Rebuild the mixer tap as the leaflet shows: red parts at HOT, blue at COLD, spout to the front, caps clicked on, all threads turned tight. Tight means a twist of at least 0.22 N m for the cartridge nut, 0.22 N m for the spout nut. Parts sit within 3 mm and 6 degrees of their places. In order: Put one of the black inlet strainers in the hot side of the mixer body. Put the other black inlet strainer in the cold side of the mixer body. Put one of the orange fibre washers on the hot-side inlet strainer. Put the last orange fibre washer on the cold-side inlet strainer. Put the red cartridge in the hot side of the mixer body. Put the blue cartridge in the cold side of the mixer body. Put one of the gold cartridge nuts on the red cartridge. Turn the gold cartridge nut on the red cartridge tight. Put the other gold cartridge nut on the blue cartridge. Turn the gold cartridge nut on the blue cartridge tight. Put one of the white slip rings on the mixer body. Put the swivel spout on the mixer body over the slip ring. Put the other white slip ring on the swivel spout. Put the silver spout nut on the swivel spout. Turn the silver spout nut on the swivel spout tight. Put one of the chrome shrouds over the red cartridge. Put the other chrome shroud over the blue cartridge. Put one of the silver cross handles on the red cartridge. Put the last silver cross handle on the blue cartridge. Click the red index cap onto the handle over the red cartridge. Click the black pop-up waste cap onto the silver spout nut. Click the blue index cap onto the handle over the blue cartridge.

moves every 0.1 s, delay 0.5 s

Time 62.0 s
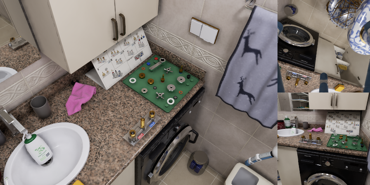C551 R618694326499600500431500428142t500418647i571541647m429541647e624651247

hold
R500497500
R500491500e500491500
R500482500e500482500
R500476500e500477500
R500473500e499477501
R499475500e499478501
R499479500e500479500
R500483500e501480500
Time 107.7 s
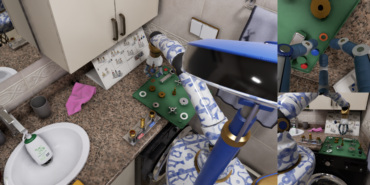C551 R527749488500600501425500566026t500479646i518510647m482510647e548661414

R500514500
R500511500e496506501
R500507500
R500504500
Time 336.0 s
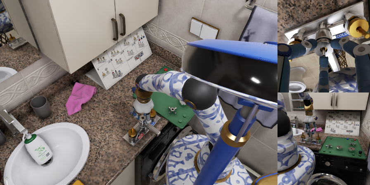C551 R510741408499600500599501487028t500478646i519511646m481511646e546629354

R500499500500497500500t500499500i501501500m499500500
R500499500500478500500t500499499i501501499m499501499
R501500500500458500500t500496499i504503499m496502499
R501500500500448500500t500494500i505503499m495503499
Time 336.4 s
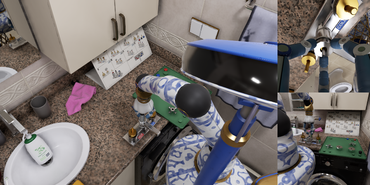C551 R510741408499600500577500437029t500477646i519511646m480512646e542632349

R500500500500446500500i504502500m496502500
R500499500500446500500t500499501m498501501
R500499500500447500500
R500500500500447500500
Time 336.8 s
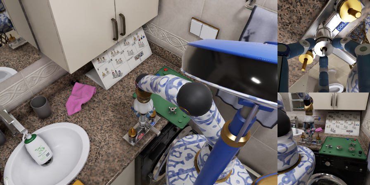C551 R510741408499600500589501454034t500475646i522513647m478513647e543631350

R500500500500448500500
R500499500500448500500
R501499500500448500500
R500500500499447500500e504499506
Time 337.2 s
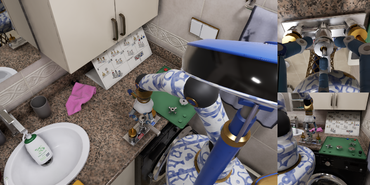C551 R510741408500600500595500532044t500470646i526515646m474515647e548629356

R500500500499447500500
R500500500500447500500
R500500500500446501500
R500500500500447500500
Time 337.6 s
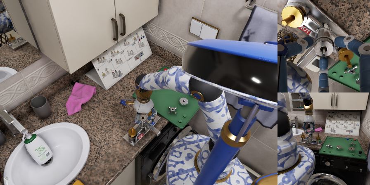C551 R510741408500600501545500590043t500471646i526515646m474515647e551627360

R500500500500451500500
R500499500500469500500
R500499500500489500500
hold
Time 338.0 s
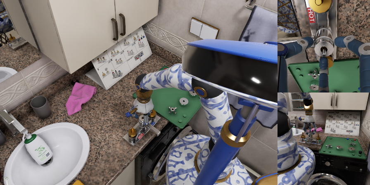C551 R510741408500600500467499594043t500471646i526515646m474515647e554627363

Rt500502500i498499500m503498499
Rt500505500i497498500m505497499
Ri497498500m505497500
Rt500505500i497498500m504498500
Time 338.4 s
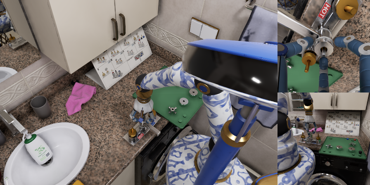C551 R510741408499600501421499562043t500471646i526515646m474515647e556626365

Rt500505500i496498500m504498500
Rt500499500m500501500
Rt500499500i496498501
Rt500508497i493496497m509495496
Rt500521491i478487487m525485486
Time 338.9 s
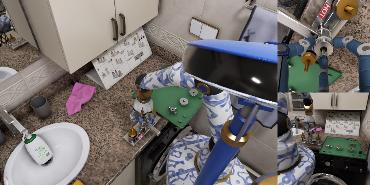C551 R510741408499600500421499562036t500475646i523514646m478513646e556626365

Rt500527486i470483479m532481479
Ri471483480
hold
hold
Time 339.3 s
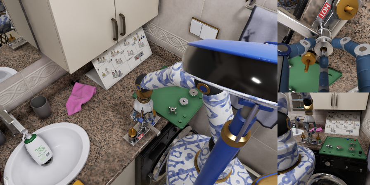C551 R510741408499600500421499562033t500475647i520512647m478513647e556626365

R500499500500519500500
R500499500500539500500e495501494
R500499500500547500500t500526486i469483479m531481478
R500499500500548500500t500529483i466481474m534479474
R500499500500548500500t500532480i463480470m537477469
R501499500500548500500t500533479i461479468m538476467
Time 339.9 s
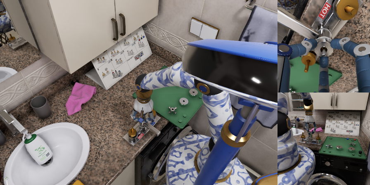C551 R510741408500600500423499564028t500478646i519511646m481512646e556627365

R501499500500548500500
R501499500500547500500
R501499500500548500500e493502490
R501499500501548500500
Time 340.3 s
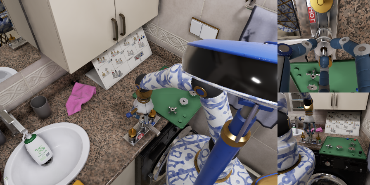C551 R510741408500600500482500598028t500478646i519511646m481512646e553627363

R501499500501548500500
R501499501500546500500
R501499501500538500500t500530482i463482472m534477472
R501499501500528500500t500533479i460481468m537475468
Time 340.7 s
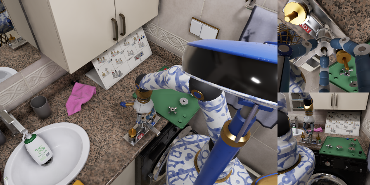C551 R510741408500600500551500586028t500479646i519511646m482512646e552627361

R501499500500521500500
R501499500500516500500
R501499501500514500500m536474468
R501499501500512500500
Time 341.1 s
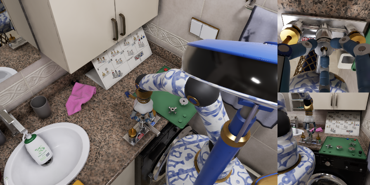C551 R510741408500600500594500534028t500479646i520510646m482513646e548629357

R501499501500511500500
R501499501500510500500i459483468m535473468
R501499501500509500500
R501499501500508500500
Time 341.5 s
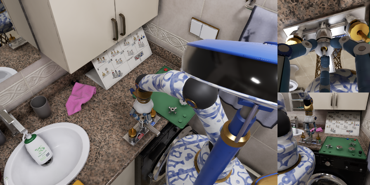C551 R510741408499600500600501505028t500479646i521509646m483513646e547629355

R501499501500505500500
Rt501533479i458484468m534472468
hold
hold
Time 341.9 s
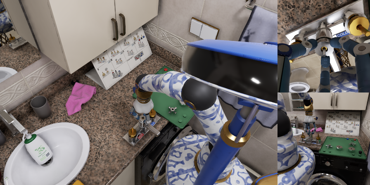C551 R510741408499600500599501489028t500479646i521509646m483514646e546630354

R501499501500504499500
R501499501500506500500t501526486i468485479m529479479
R501499501500505500500t500509496i487496495m510491495
Rt500499500i499500500m499500500
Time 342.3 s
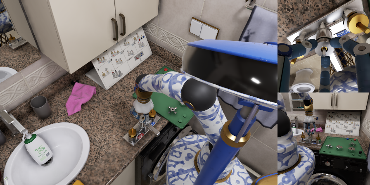C551 R510741408499600500599501484028t500479646i521509646m483514646e546630354

Rt500499500i500501500
Rt500499500i500502500m498500500
Rt500499500i501502500m499500500
Rt500496500i503503500m496501500
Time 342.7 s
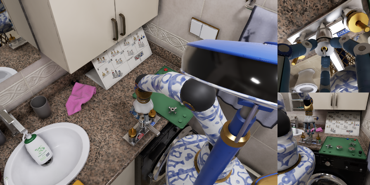C551 R510741408499600500598501479028t500479646i521509646m484514646e545630353

Rt500495500i503503500m494500500
Ri502503500m494499500
Rm497499500
R500499500i500502500
R500495500
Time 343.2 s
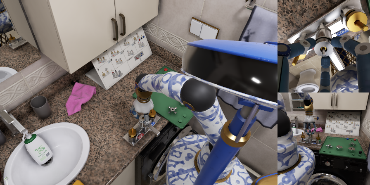C551 R510741408500600500598500478033t500475646i523510646m481516646e545630353

R501490500t500497500i503502500m497501500
R502482500t500492500i508504500m492504500
R504477502500497500500i507504500
R508479506500488500500i505503500
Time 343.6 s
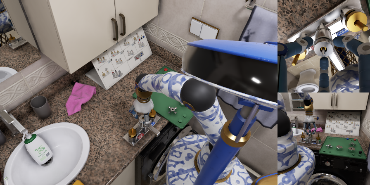C551 R510741408500600500598500478042t500470646i525514646m475515646e545630353

R513484510500478500500
R521492515500469500500
R528498519500464499500
R535504523500461499500
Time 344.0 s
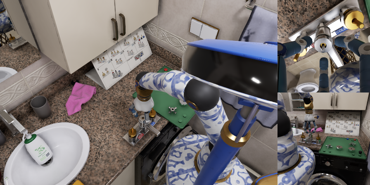C551 R510737408500600500598500478049t500467646i528516646m472516646e548628353

R540508527500460500500e506499514
R544512531500461500500
R545514531501461500500
R546517531501460500500
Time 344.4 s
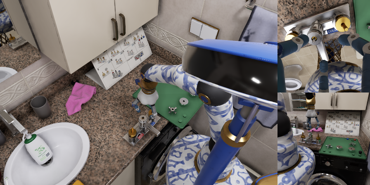C551 R516730412499600500600501508060t500462646i533519647m467519646e557625356

R545519530501461499500
R540519528501461499500
R536517525500461500500
R532514522500461500500
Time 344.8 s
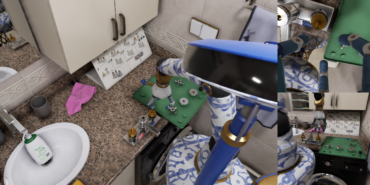C551 R533733423499600500579501561060t500462646i533519647m467519646e560625362

R527512519501461499500
R521509514501461499500
R517507511501463500500
R512505508500470500500
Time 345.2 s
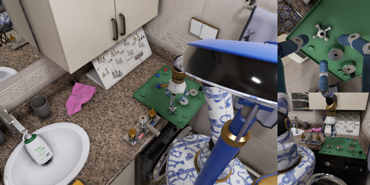C551 R552741436499600500532500595060t500462646i533519647m467519646e560627374

R507503504500480500500e501502505
R502501502500490500500e499501501
hold
hold
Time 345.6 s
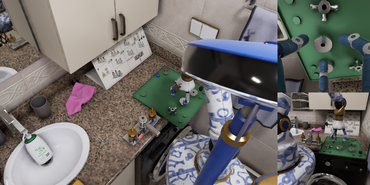C551 R564747445500600500475500597060t500462646i533519647m467519646e562630384

R500499500
R500500500
R500504500
R500510500
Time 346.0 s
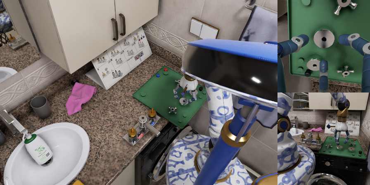C551 R567748447500600500445500583060t500462646i533519647m467519646e564631387

R500516500
R500519500
R501518500
R500514499t500503500i498499500m502499500
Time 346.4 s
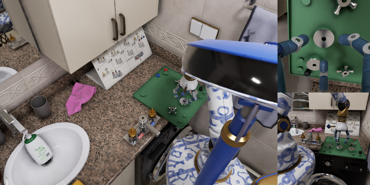C551 R567748447500600500445500583060t500462646i533519647m467519646e564631387

R500510499t500505500i496498500m504498500
R500506500
Rt500505500i496498500m504498500
R500500500501500500500t500505500i496498500m504498500
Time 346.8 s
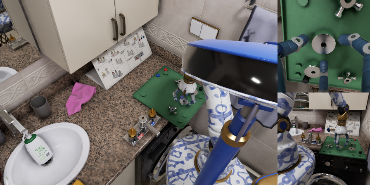C551 R567755447500600500445500584060t500462646i533519647m467519646e563633391

Rt500505500i496498500m504497500
Rt500505500i496498500m504497500
Rt500501500i499499500m501499500
Rt500505498i493495497m507496497
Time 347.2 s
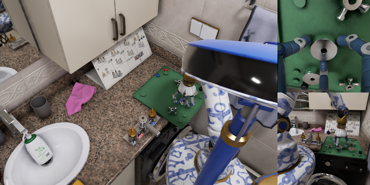C551 R567759447500600500445500584052t500467646i529517646m470517646e562635394

Rt500510496i487492495m513492495
R500498500t500514495i483490493m517490493
R500495500t500513495
R498489498500499500500m515491494
R495484496500497500500
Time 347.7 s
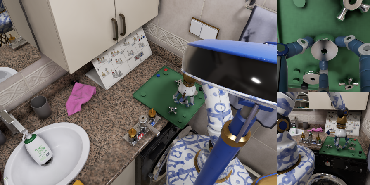C551 R567759447500600501445499584045t500471647i527516647m473516647e562635394

R488479490500492500500
R480477484500487500500
R469476477500484500500
R461476471499483500500
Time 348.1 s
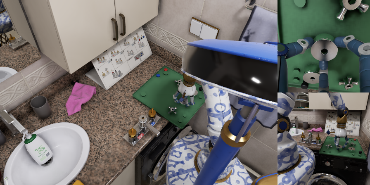C551 R567758447500600501445499583042t500472646i526515646m475515646e562635393

R456474467499482500500
R453473464499482500500
R452473463499482500500
R452474463499482500500
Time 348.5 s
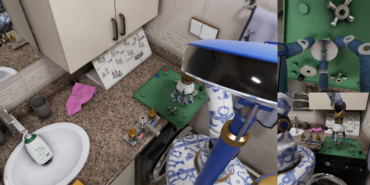C551 R562750443500600501436499577042t500472646i525515646m474515646e564630385

R450478462499482500500
R450482461499482501500
R451488462499482501500
R453494464499482501500
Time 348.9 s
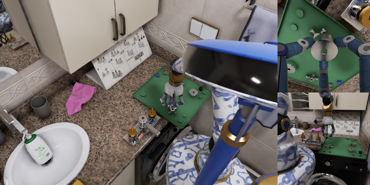C551 R544739429500600501418499557042t500472646i525515646m474515646e567624371

R458501468499482500500
R465505473499483500500
R472507479499483501500
R479508484500483501500e485504498
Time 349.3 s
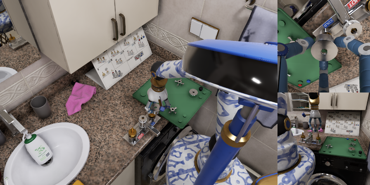C551 R523730413500600501406500533042t500472646i525515646m474515646e569623363

R486506490500486501500
R491503494500491501500
R496501498i485490494m516492494
R499500499499499500500
